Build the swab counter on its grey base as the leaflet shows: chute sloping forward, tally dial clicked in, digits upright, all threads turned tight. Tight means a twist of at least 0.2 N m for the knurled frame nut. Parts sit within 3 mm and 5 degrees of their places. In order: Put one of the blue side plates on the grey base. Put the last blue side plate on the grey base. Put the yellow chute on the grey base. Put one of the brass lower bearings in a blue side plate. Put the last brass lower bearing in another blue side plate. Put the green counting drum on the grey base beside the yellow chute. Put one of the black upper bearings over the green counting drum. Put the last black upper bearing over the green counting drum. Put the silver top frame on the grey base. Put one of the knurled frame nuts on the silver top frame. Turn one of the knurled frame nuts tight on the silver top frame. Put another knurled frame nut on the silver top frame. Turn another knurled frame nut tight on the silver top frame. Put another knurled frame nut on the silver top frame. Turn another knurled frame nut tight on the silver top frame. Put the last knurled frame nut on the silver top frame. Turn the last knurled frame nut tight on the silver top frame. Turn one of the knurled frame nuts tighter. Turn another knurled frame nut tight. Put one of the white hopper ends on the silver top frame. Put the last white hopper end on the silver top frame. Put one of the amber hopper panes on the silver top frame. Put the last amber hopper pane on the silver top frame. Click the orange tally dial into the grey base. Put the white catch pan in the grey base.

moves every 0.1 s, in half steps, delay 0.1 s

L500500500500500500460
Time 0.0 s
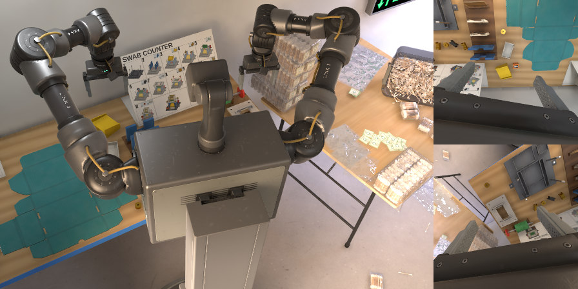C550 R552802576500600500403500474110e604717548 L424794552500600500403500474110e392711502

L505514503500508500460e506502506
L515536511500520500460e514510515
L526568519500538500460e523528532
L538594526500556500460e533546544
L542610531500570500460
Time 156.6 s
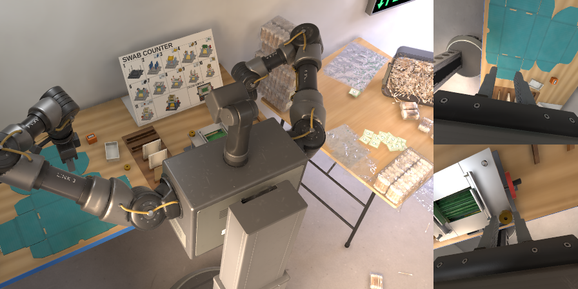C550 R540856564500600500582500557028e589757583 L401812488500600500454500589033e382731431

R500500500500378500500e498498499
R500500500500378500500
R500500500500378500500
R501500498498378499500e500498500
R500500500500378500500
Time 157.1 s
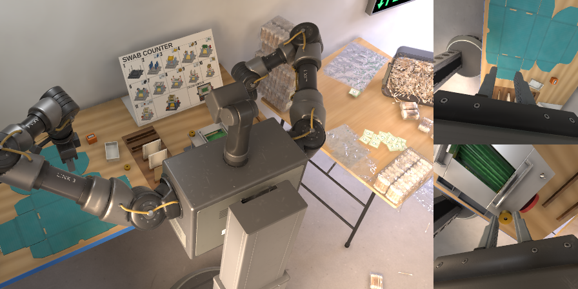C550 R540856564500600500491500600028e589757583 L401812488500600500454500589033e382732431

R500508500500378500500
R500516500500382500500e496510502
R500514500500422500500e495506501
R500506500500466500500
hold
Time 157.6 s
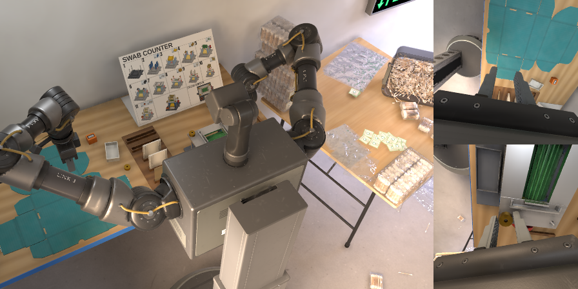C550 R540859564500600500419500558028e588758583 L401812488500600500454500589033e382731431

hold
hold
R500500500500510500472
R500500500500524500500
R500500500500560500500
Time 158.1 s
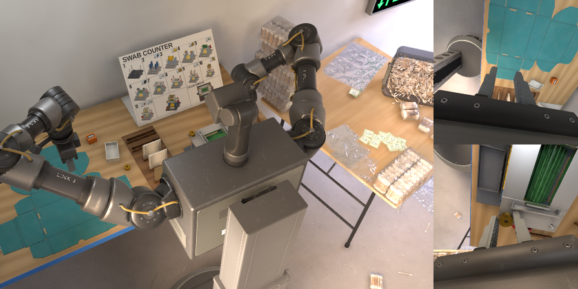C550 R540859564500600500420500560024e588758583 L401812488500600500454500589033e382732431

R500498500500596500500
R500498500500618500500e500500500
R500498500500624500500
R500498500500624500500
R500498500500622500500e504498500
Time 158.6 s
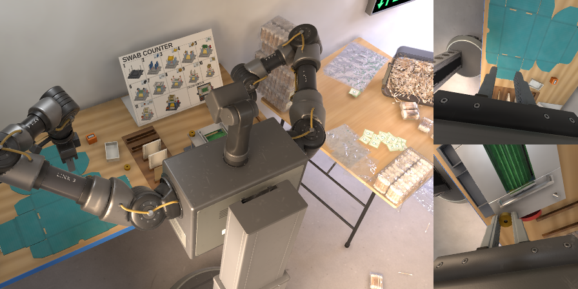C550 R540859564500600500494500600022e589759583 L401812488500600500454500589033e382731431

R500498500500622500500
R500498500500624500500
R500498500500624500500e504500500
R500498500500624500500
R500498500500622500500
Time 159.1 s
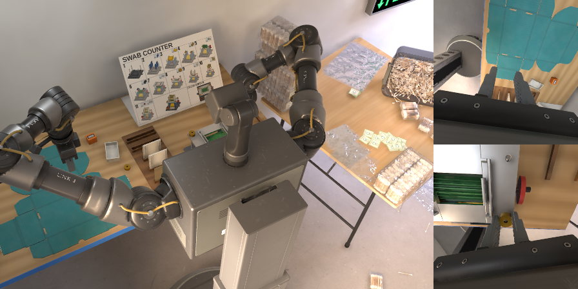C550 R540859564500600500584500555022e589759583 L401812488500600500454500589033e382732431

R500498500500624500500e498498499
R500498500500622500500
R500498500500624500500
R500498500501624498500
R500498500501624498500e497498501
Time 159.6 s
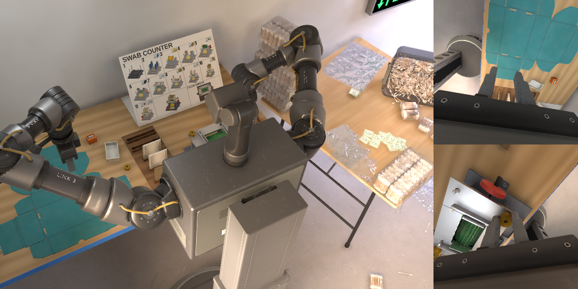C550 R540859564500600500589500455022e590760583 L401812488500600500454500589033e382732431

R500498500500626500500
R500498500500626500500
R500500500500626500500e500498500
R500500500500626500500
R500500500500626500500
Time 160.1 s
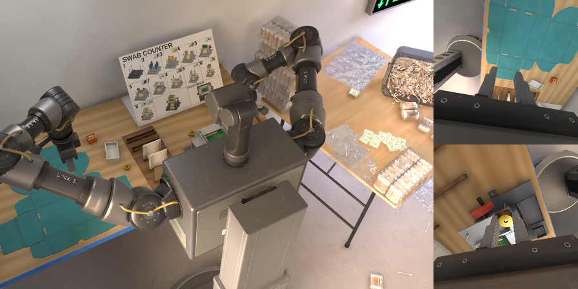C550 R540859564500600500505500400023e589760583 L401812488500600500454500589033e382732431

R500500500500618500500
R500500500500580500500
R500500500500536500500
hold
hold
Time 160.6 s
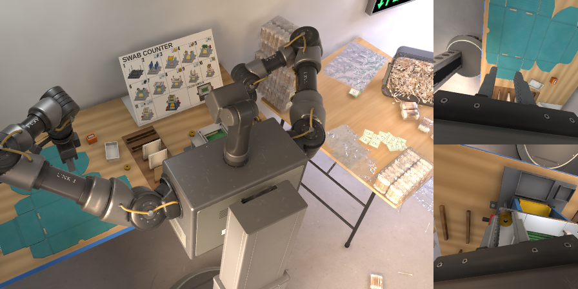C550 R540859564500600500442500418023e590761583 L401812488500600500454500589033e382732431

R503490499500488500510e499486497
R503482499500472500505
R500482500500434500500
R498492499500398500500
R500500500500378500500e500496500
